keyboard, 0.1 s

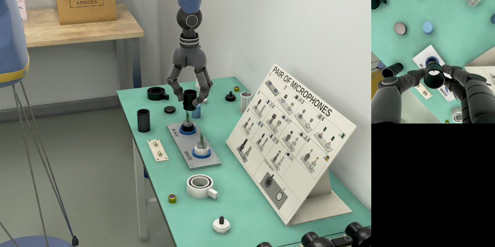R 10 638 1345, 0 100 1, 92 0 -40, 35, tips 0 -29 176, 15 29 178, -15 28 178. Base. Camera 1576, 0 48 88, 100 0 0

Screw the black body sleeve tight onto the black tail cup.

> a2 f2 s1 q1 x15
